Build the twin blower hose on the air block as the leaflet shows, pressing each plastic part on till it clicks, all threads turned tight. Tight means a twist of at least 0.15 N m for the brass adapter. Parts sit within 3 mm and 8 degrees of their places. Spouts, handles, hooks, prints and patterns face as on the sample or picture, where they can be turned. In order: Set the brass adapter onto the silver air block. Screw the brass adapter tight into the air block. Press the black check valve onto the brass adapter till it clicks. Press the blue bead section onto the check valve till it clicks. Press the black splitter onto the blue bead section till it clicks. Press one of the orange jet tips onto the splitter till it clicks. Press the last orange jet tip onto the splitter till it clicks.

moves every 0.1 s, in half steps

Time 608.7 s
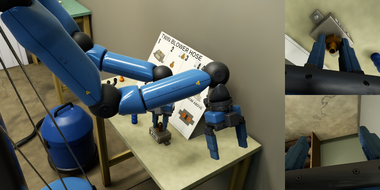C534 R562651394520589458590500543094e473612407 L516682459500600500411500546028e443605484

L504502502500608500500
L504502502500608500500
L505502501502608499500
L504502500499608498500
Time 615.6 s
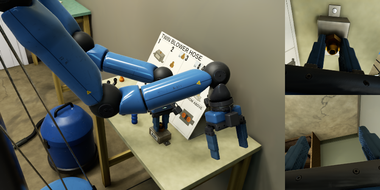C534 R563651394520589458590500543094e473612407 L516684459499600500409499458028e444604484

L500500500500544500500
L500500500500584500500
L500500500500602500500
L500500500500606500500
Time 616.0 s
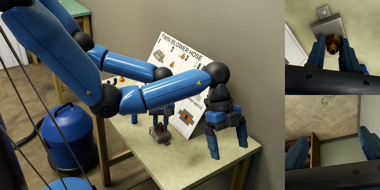C534 R563651394520589458590500543094e473612407 L516684459499600500401499510028e444604484

L502500499499606498500
L502500499499606498500
L502500499500606500500
L502500499500606500500
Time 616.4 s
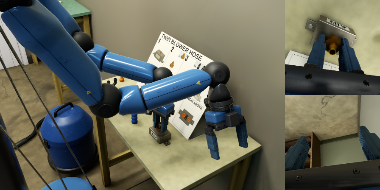C534 R563651394520589458590500543094e473612407 L516684459499600501439499579028e444604483

L502500499499606498500
L502500499500606500500
L502498499500606500500
L503498498498606501500
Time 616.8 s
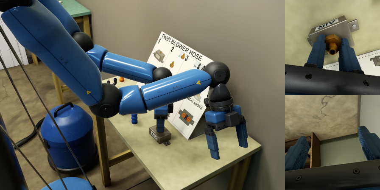C534 R563651394520589458590500543094e473612407 L516684459500600501505499600028e443605484

L503498498498606501500
L503498498499606498500
L502498496498606501500
L502498496498606501500
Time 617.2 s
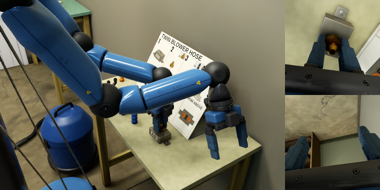C534 R563651394520589458590500543094e473612407 L516684459500600501575499566028e443604484

L502498496497606499500
L502498496498604501500
L502498496498606501500
L501498497498606501500
